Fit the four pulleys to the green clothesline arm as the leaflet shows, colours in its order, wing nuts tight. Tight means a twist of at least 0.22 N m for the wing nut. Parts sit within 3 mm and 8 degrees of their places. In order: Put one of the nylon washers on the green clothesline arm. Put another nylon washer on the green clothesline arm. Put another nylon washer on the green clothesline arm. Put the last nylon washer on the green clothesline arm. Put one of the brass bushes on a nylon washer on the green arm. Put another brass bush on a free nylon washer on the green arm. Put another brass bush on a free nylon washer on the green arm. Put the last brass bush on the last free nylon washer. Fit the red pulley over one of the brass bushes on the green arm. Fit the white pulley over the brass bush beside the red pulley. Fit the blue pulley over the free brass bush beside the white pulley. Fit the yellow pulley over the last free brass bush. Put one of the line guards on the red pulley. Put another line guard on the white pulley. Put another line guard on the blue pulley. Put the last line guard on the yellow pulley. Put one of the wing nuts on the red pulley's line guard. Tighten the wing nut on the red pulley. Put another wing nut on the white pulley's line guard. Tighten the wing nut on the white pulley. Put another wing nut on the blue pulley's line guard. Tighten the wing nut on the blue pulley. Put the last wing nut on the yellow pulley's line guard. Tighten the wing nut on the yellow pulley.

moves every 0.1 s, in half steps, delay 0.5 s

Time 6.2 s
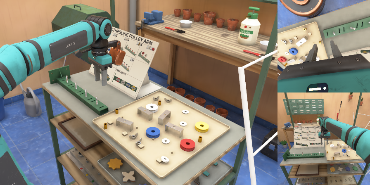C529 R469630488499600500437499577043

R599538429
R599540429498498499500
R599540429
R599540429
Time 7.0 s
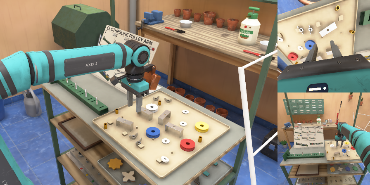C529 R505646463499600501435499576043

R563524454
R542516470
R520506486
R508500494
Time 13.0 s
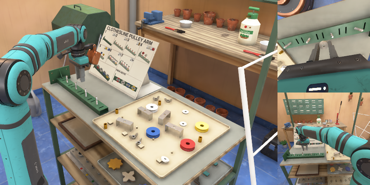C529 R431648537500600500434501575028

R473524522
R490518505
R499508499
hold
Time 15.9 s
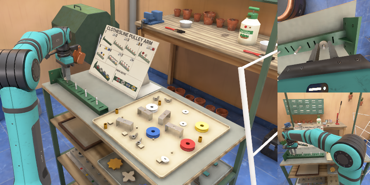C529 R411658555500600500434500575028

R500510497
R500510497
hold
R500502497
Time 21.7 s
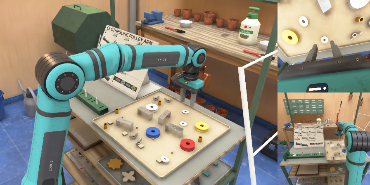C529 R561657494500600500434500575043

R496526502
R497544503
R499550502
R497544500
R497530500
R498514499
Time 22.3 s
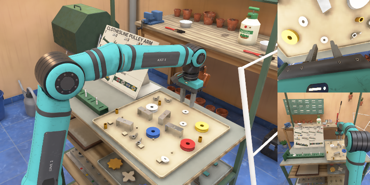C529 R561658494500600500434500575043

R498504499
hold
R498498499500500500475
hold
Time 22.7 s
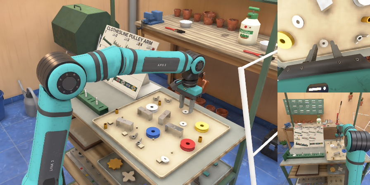C529 R561666495500600500434500575043

R498498499
hold
hold
hold
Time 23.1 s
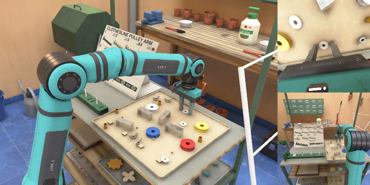C529 R561668495500600500434500575043

R479490500
R455480500
R419466501
R395456504
R380450503
R375450502
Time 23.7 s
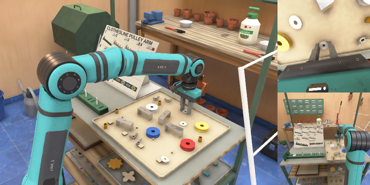C529 R561668495500600500434500575028

R375452502
R375450502
R376450505
R376452505
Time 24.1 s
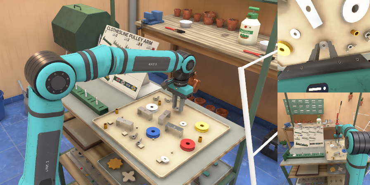C529 R549664495500600500434500575028

R374456509
R372460515
R373466524
R374470531
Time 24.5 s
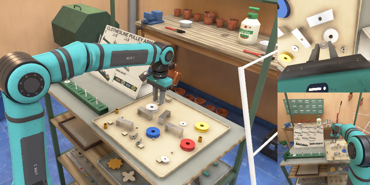C529 R526655496501600500434501575028

R375478539
R375484545
R377492552
R380496557
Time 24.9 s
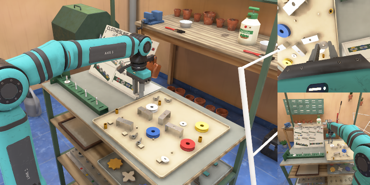C529 R500646498501600500434501575028

R382502564
R385506570
R387510571
R388510572
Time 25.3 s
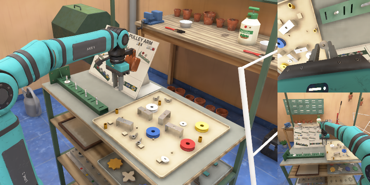C529 R478643505501600500434501575028

R388510572
R391510572
R399516566
R412522558
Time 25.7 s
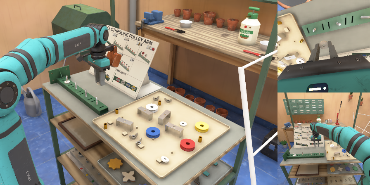C529 R459643516501600500434501575028

R440528538
R470530519
R490522505
hold
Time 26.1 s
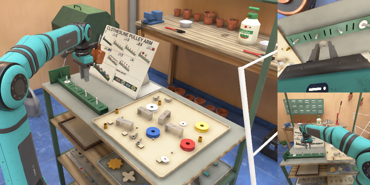C529 R439645529501600499434501575028

hold
hold
hold
hold
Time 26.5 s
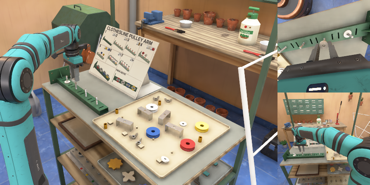C529 R427651537500600500434500575028

hold
R501496496
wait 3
R500498497
R501502498
R501506498
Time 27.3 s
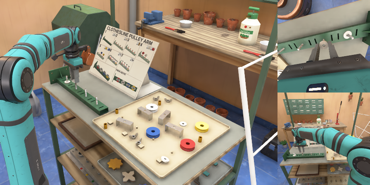C529 R427652537500600500434500575028

R500508497
R498510499
R498510499
R500510497
R500510497
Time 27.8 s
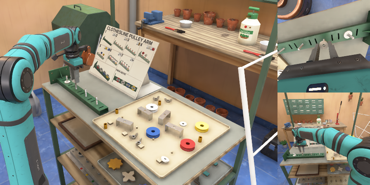C529 R427652537500600500434500575028

R500508497
R500510497
R500510497
R500510497
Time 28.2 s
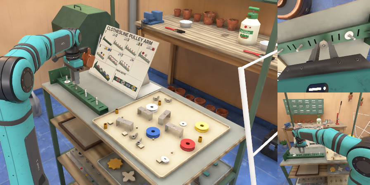C529 R427655537500600500434500575028

R500510497
R500510497
R500510497
R500510497
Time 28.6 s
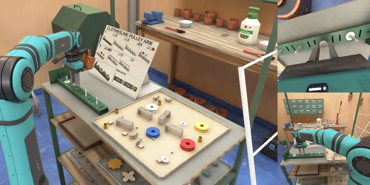C529 R427657537500600500434500575028

R500508497
R500508497
R498508499
R498510499
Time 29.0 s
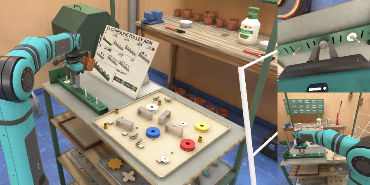C529 R427659537500600500434500575028

R500510497
hold
hold
hold
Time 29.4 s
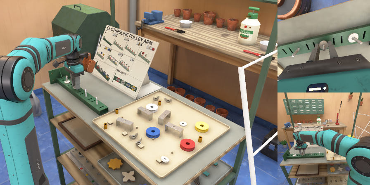C529 R427662537500600500434500575028

R498498499500500500514
R498498499500500500509
hold
hold
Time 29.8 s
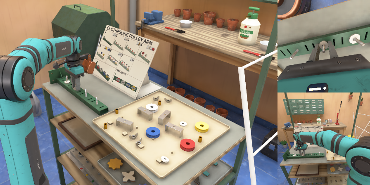C529 R427663537500600500434500575028

R500486497
R500466497
R502440494
R507416492
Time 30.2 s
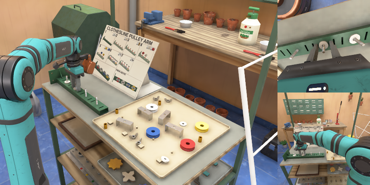C529 R427663537500600500434500575037

R529420483500500500505
R557448468
R588480452
R606496444
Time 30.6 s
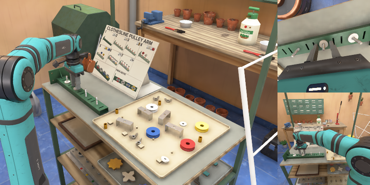C529 R427658537500600500434500575037

R612502439
R615506439
R616508437
R616508437
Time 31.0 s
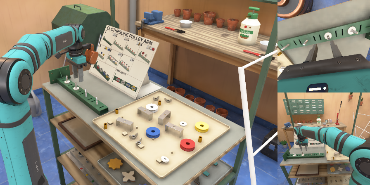C529 R436648532500600500434500575042

R616508437
R615506439
R614506437
R615508436
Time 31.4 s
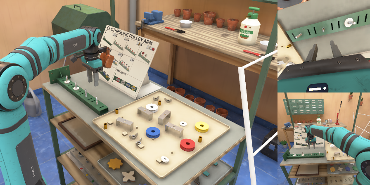C529 R457649522499600500434499575042

R616508437
R616508437
R615508439
R615508439
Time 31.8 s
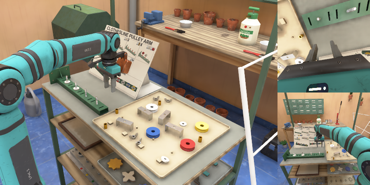C529 R476651512499600500434499575042

R616508437
R616508437
R616508437
R617508440
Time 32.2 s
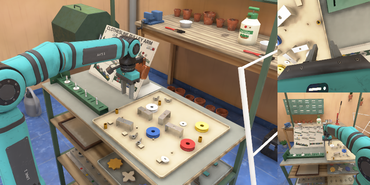C529 R499652500499600500434499575042

R617508440
R615508439
R611508440
R605506444
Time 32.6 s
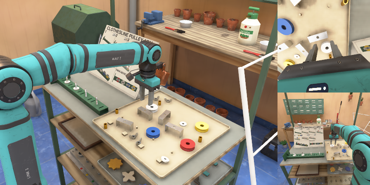C529 R520654489499600500434499575042

R586506453
R562504466
R536502481
hold
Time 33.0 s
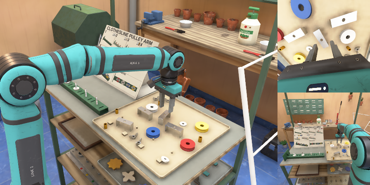C529 R539656479499600500434499575042

hold
hold
hold
R498498499
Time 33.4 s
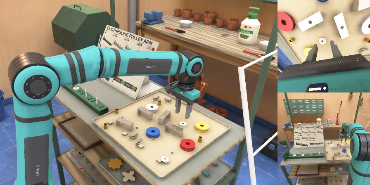C529 R554657471499600500434500575042

hold
R497498500
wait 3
R497510500
R499526502
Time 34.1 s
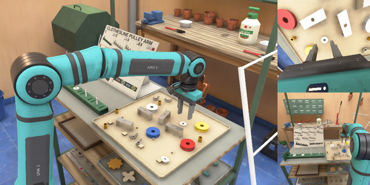C529 R555657471500600500434500575042

R497542503
R499550502
R497544500
R498532499
hold
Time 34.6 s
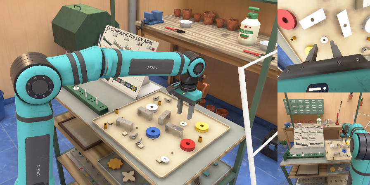C529 R555658471500600500434500575042

R497504500
hold
R497498500501500498476
R498498499
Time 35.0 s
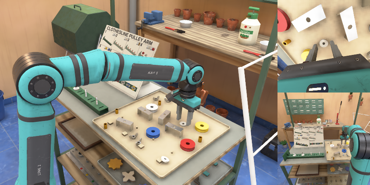C529 R555667471500600500434500575042

hold
hold
hold
hold
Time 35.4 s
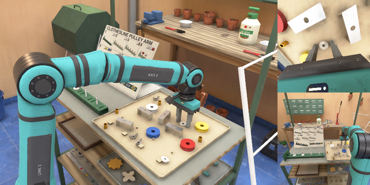C529 R555668471500600500434500575042

R497478500
R489458504
R464440514
R435440525
R408452539
R391470545
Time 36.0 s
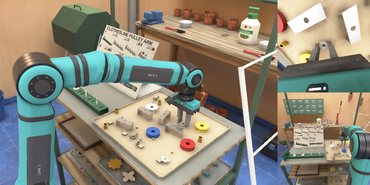C529 R555668471500600500434500575028

R384484550
R383486549
R383488548
R383486549
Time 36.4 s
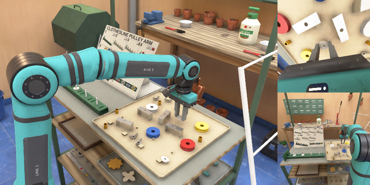C529 R550660474501600500434500575028

R381486550
R381486550
R381486547
R381488547500500503500
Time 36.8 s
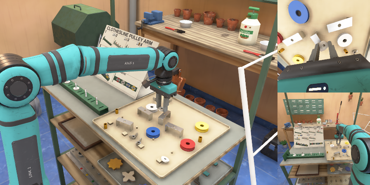C529 R527655483501600500434501575028

R383486549
R383486549
R383488548
R383488548
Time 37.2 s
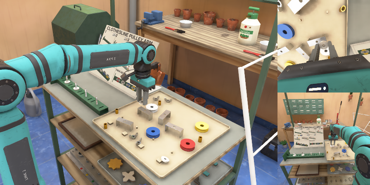C529 R508653491501600500434501575028

R383486548
R383486548
R383486548
R385488548
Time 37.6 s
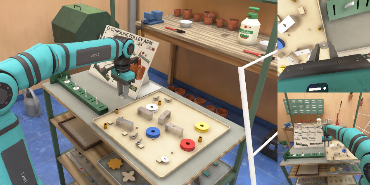C529 R484651502501600499434501575028

R395496543
R412506537
R442516523
R471522512
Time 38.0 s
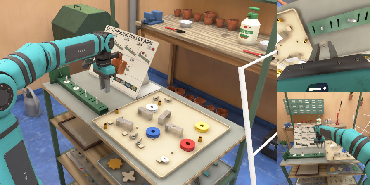C529 R463649511501600500434501575028

R492518503
R499508499
hold
hold
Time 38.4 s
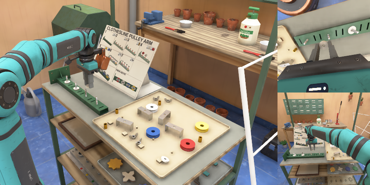C529 R445649518501600500434501575028

hold
hold
R500498497
hold
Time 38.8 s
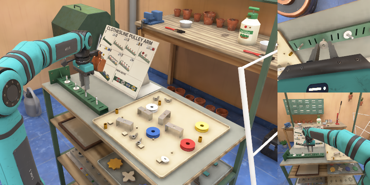C529 R443652519500600500434500575028

hold
R500500497
R500504497
R500506497
R500508497
R500510497
R500510497
R500510497
R500510497
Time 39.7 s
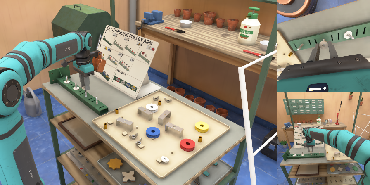C529 R443653519500600500434500575028

R500510497
R498510499
R498510499
R500510497
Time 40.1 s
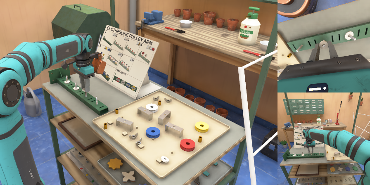C529 R443655519500600500434500575028

R500510497
R500510497
R498510499
R500510497
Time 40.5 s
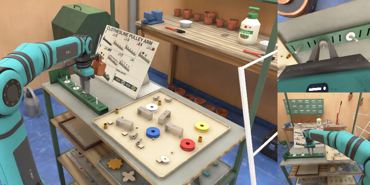C529 R443657519500600500434500575028

R500510497
R500510497
R500510497
R500510497
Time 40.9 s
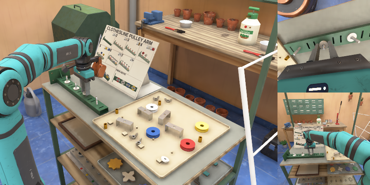C529 R443660519500600500434500575028

R500508497
hold
hold
hold
